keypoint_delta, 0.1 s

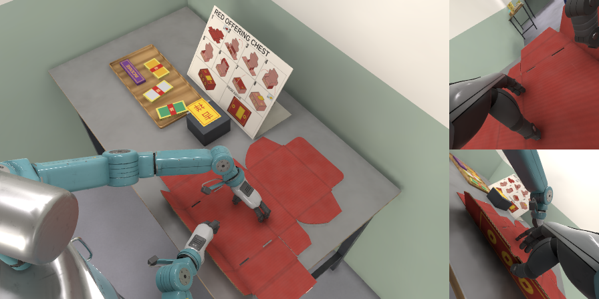R -57 1105 443, 19 92 34, 45 -39 80, 37, tips 16 19 124, 21 71 125, 4 73 125. L 67 1157 555, 1 100 1, -85 1 53, 85, tips 9 2 125, 21 -96 126, 3 -100 125. Base. Camera 1173, -1 83 56, 100 1 0

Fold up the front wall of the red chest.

R536486532500494502477520460t501522494i500489497m500494498 L495515501500500495492502500t506500500i500499500m501501501 B500500500
